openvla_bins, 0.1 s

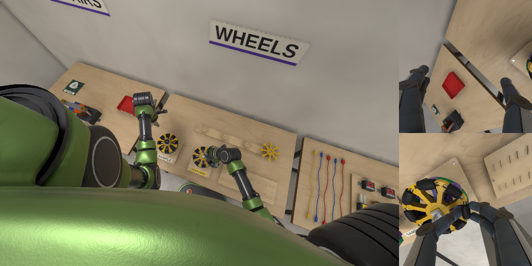R 65 170 925, -11 50 86, 71 64 -28, 12, tips 0 -14 145, 12 14 147, -12 14 147. L -264 -118 945, -8 -17 98, 12 98 18, 126, tips 0 75 145, 12 -74 147, -12 -74 147. Base. Camera 1034, 0 -40 -91

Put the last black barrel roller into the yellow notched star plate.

127 129 129 133 133 126 0 128 128 128 128 128 128 128 128 128 128 128 128 128 128 128 255 128 128 128 128 128 128 128 128 128 128 128 128
